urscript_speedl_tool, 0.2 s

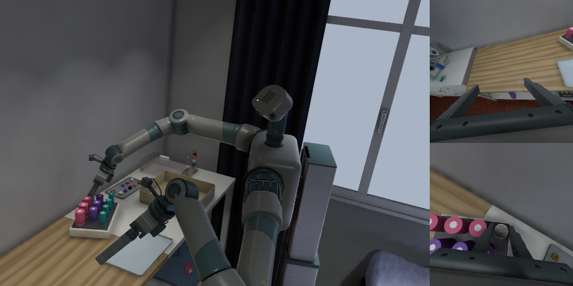R -499 970 1623, -46 89 -1, -1 0 100, 42. L -210 689 891, -68 73 -1, 21 22 95, 128. Base. Camera 1059, 4 36 93, 99 -10 0

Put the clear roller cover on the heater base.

speedl(in_tool([0.059, 0.025, -0.141, -0.07, -0.01, 0.13]), a=5) # right
rq_move(170) # right
speedl(in_tool([0.000, 0.000, 0.000, 0.00, 0.00, 0.00]), a=5) # left
rq_move(0) # left
set_base([0.000, 0.000, 0.00])
